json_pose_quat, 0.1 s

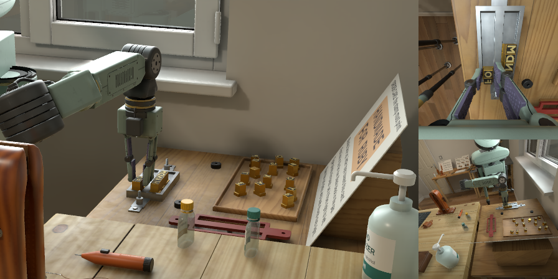R 506 10 45, 0 0 -100, 97 -22 0, 24. Base. Camera 635 -1395 585, 1 95 -31, 100 0 4
{"arm": {"position": [0.506, 0.010, 0.045], "rotation": [0.000, 0.783, 0.623, 0.003], "gripper": 0.024}, "base": [0.000, 0.000, 0.000]}

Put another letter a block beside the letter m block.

{"arm": {"position": [0.506, 0.010, 0.054]}}
